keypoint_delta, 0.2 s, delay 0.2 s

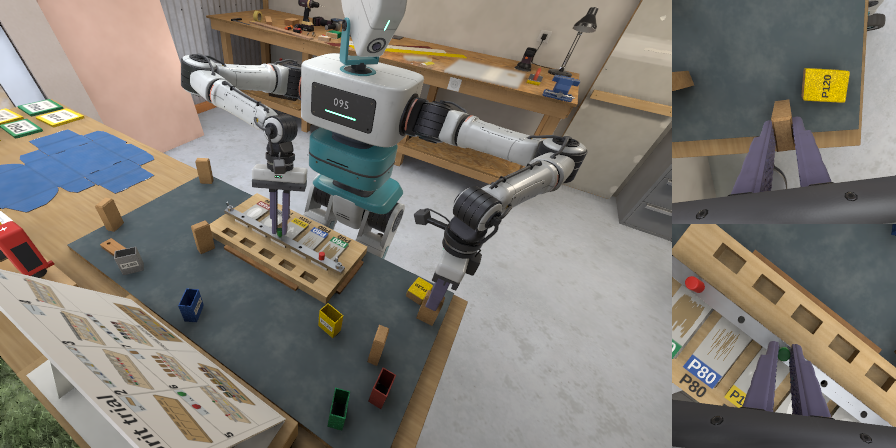R -102 578 635, 0 97 -26, -100 1 4, 15. L 267 575 429, 0 100 0, 46 0 89, 21. Base. Camera 1512, 5 65 76, 100 -8 0

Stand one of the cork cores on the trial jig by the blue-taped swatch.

R500507500485501501514500500 L500501500490500481510500519 B500500500
